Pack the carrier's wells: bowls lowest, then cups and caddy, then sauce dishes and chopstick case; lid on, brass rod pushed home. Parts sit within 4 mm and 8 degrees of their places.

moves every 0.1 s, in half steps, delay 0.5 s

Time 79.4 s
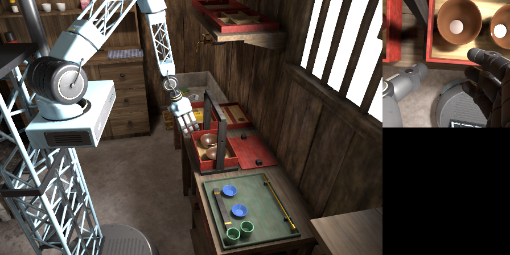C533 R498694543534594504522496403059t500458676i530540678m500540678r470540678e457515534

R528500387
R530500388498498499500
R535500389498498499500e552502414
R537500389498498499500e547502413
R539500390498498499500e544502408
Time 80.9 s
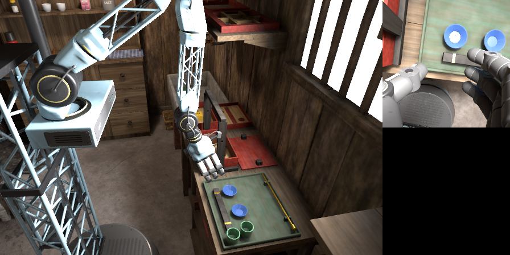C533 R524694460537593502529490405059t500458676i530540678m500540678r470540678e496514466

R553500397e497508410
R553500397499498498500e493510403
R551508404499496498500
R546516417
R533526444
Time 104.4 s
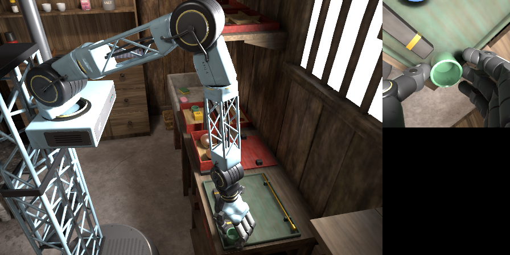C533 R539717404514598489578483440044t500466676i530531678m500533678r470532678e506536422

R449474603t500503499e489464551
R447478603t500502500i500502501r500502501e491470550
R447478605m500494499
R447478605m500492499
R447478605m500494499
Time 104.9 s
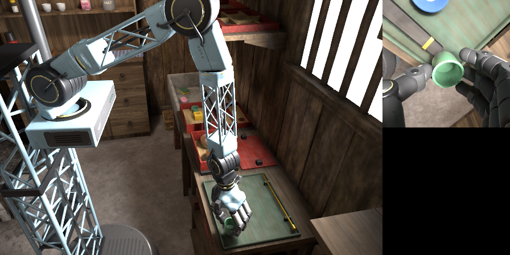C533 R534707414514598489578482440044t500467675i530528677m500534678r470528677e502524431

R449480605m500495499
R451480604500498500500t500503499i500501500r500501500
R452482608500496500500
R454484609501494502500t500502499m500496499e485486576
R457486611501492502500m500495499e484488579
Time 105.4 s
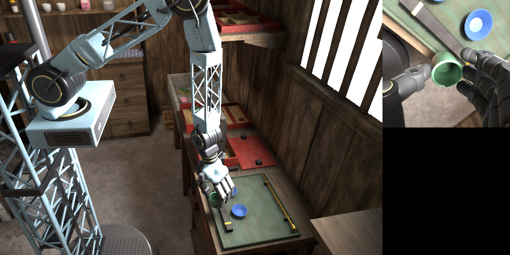C533 R521701440514598489578482440044t500466676i530530678m500533678r470530678e500517444

R461486610500490500500t500504500e479488586
R461488612502488499500t500505499i500499500m500494499r500499500e475490593
R463490611502488501500t500506499e470492597
R466494613501486502500e466494600
R470494613500484500500t500505499e461496601
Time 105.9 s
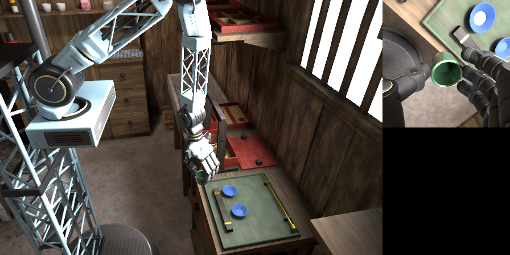C533 R509697467514598489580482443045t500465676i530531678m500533678r470531678e496513463

R471496615500482500500t500504499m500495499e454498601
R473496615500480500500t500503499
R475498616500478500500r500501500
R477498616502478499500t500502500i500501500
R477498616502478499500e441504588
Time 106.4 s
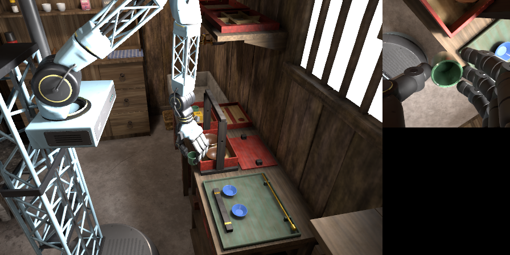C533 R500694495515598491586482452044t500466676i530530678m500533679r470530678e488511488

R476498614500478500500e447506574
R477498618500478500500t500504499
R479500617500478500500
R486498618502476499500
R491498616502476499500
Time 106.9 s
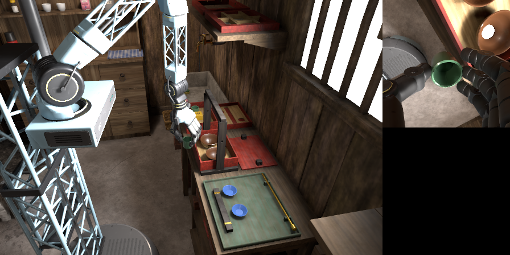C533 R493694524517598494593482467044t500465676i530530678m500533679r470531678e474511513

R500496618502476499500
R510498617500476500500
R528496613500474500500e535542501
R546494604502474501500e540546496
R568492592502476501500
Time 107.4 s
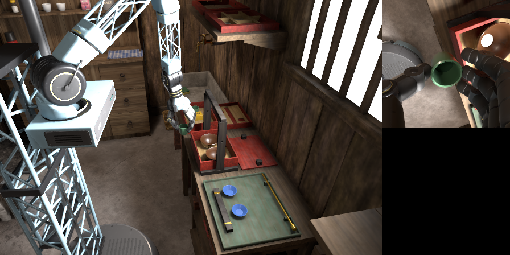C533 R488694553517598497598482487044t500465676i530531678m500533678r470531678e471515521

R586494576502476499500
R592510565502474499500
R583530557502474499500
R553560536502480499500e530576511
R523578515501486498500
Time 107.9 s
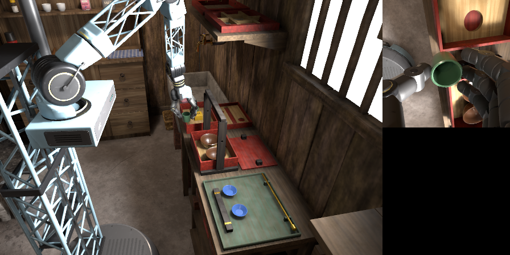C533 R494693582517599500598483508044t500465676i530531678m500533678r470531678e481527520

R500576500i500499500r500499500
R498556499
R499530496
R499510498
hold
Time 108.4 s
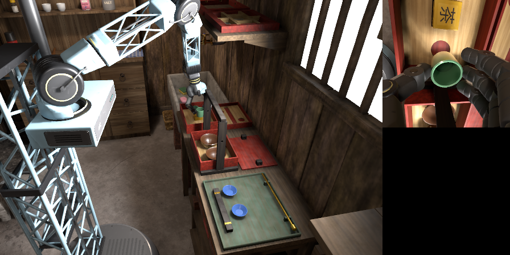C533 R513701595515599503595484527044t500465676i530531678m500533678r470531678e491545519

Rt500503499
R498500501i500501500r500501500
hold
hold
R498498499m500495499
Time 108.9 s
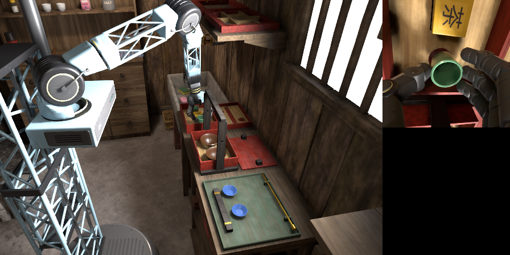C533 R512710595516599504594483529044t500465676i530530678m500533678r470530678e492550522

Rt500504499i500499500m500494499r500499500
R499500498t500505499
R501500498
hold
Rm500495499
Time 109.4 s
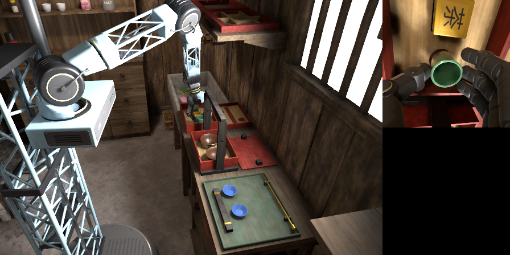C533 R512711595517599504594483529044t500465676i530531678m500533678r470531678e491550522

R500504500t500504500
R499516498498500501500
R499526498t500503500
R498528499i500501500m500496499r500501500
R500518500t500502499
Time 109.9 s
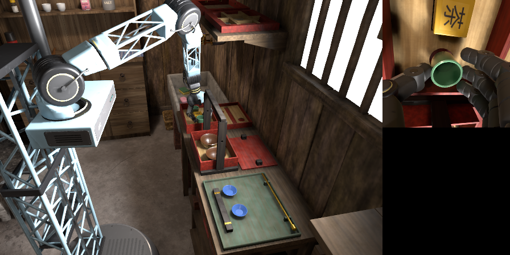C533 R512711595517599504594483529044t500465676i530530678m500533679r470530678e491550522

R499510498
Ri500501500r500501500
hold
Rt500503499m500495499
Rt500504499i500499500r500499500
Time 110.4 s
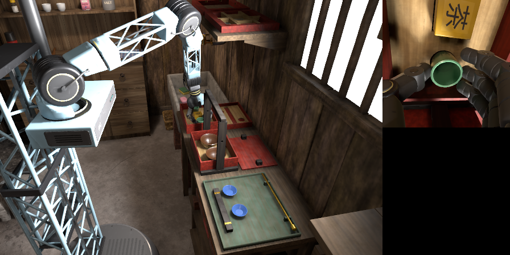C533 R512715595516599503594484529044t500465676i530530678m500533679r470530678e492554523

Rt500505499m500494499
hold
hold
R502498499m500495499
Rt500504499
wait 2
R500500500t500502500m500496500
Rt500501500m500499500
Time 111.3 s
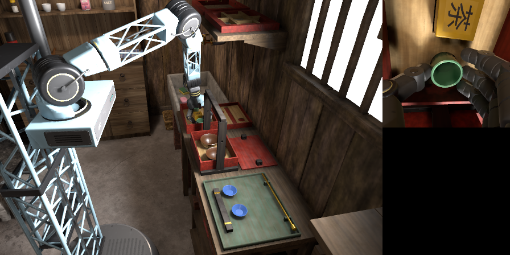C533 R512716595516599504594483529044t500466676i530530678m500533678r470530678e492555524

Rt500499500m500501500
Ri500501500r500501500
Rt500499500i500502500m500501500r500502500
Rt500499500m500501500
Rt500496500i500504500m500503500r500504500
Rt500494500i500507500m500505500r500507500
Rt500495500m500504499
Rt500497500
Rt500499500
hold
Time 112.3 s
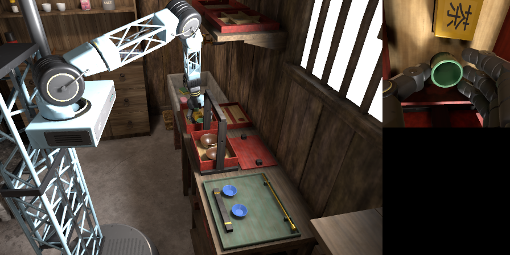C533 R512716595516599504594483529048t500464676i530532678m500535679r470532678e492555523

R499496498
R498484499e496484499
R498468499e493470496
R498454501
R498448499m500499500
R498454499
R498466499
